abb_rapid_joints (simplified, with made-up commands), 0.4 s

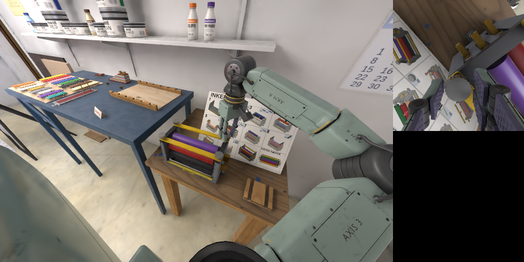R joints 35 104 -68 106 -70 107 -160, 639 152 1005, 1 0 -100, -84 55 -1, 35. Torso joints 614. Base. Head 32 39. Camera 228 45 1354, 65 41 -64, 53 -85 0
MoveAbsJ [35.1,104.4,-67.6,105.8,-69.5,106.9,-160.2], v10, fine, tool0;
g_MoveTo 35.2;
Set_torso [614.1];
Set_base [0.0,0.0,0.0];
Set_head [32.0,39.5];

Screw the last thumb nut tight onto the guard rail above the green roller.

MoveAbsJ [35.2,104.5,-67.6,105.8,-69.3,106.6,-158.9], v10, fine, tool0;
g_MoveTo 0.2;
